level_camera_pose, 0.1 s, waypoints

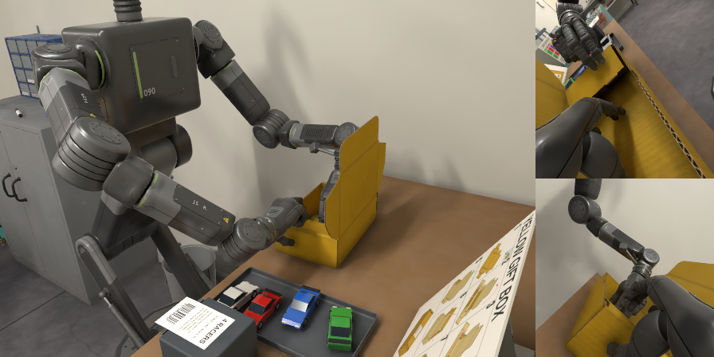R 34 521 863, 44 75 50, 33 -65 69, 52, tips 15 12 124, 24 79 125, 6 80 125, -10 40 66, -22 39 59. L 141 575 971, 5 100 -7, 53 3 85, 96, tips 15 13 122, 24 -106 124, 6 -107 125, -10 -40 66, -21 -40 59. Base. Camera 1390, -2 41 91, 100 5 0
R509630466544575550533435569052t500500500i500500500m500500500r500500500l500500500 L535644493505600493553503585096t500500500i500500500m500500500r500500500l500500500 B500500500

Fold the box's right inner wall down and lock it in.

R509630466543575550533435569036t501506500l501500500 L535647493504600494553502585089t498495501m500503501r500500499l499500499
